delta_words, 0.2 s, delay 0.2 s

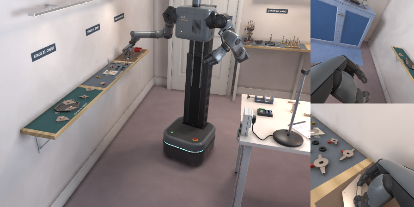R -265 866 2666, 11 93 -35, -99 6 -15, 10, tips 17 27 124, 25 63 125, 6 44 70, -13 41 62. L 316 581 1731, -72 57 40, 24 -34 91, 8, tips 16 -29 123, 25 -63 125, 6 -44 75, -13 -40 67. Base. Camera 887, 0 46 89, 100 -1 0

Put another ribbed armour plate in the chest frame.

R right 1 up 5 tipaway 0 close 10t501515496i499484494m500500496r500500496 L away 1t500499500i500500500m500500500r500500500 B500500500
